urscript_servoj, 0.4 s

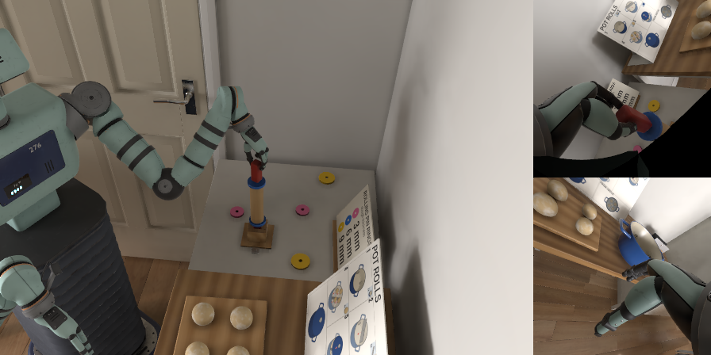R joints 22 15 -9 130 62 -140 76, 427 -191 241, 0 0 -100, 100 0 0, 81, tips 13 -10 103, 18 89 104, 3 90 105. L joints 56 6 63 111 63 -165 22, 450 452 319, 1 0 -100, -100 -2 -1, 11, tips 13 -23 104, 14 -55 105, 5 -38 53. Torso joints 317. Base. Camera 1090 -381 1262, -43 59 -69, 81 59 0
servoj([0.3860, 0.2602, -0.1576, 2.2663, 1.0903, -2.4496, 1.3271]) # right
rq_move(0) # right
set_thumb([0.013, -0.010, 0.103]) # right
set_index([0.018, 0.089, 0.104]) # right
set_middle([0.003, 0.090, 0.105]) # right
servoj([0.9687, 0.1060, 1.0936, 1.9414, 1.0914, -2.8780, 0.3843]) # left
rq_move(219) # left
set_thumb([0.013, -0.023, 0.104]) # left
set_index([0.014, -0.055, 0.105]) # left
set_middle([0.005, -0.038, 0.053]) # left
set_torso([0.317])
set_base([0.000, 0.000, 0.0000])

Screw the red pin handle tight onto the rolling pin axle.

servoj([0.9618, 0.1069, 1.0839, 1.9406, 1.0820, -2.8681, 0.3906]) # left
rq_move(223) # left
set_thumb([0.013, -0.022, 0.104]) # left
set_index([0.014, -0.056, 0.105]) # left
set_base([0.000, 0.000, -0.0002])
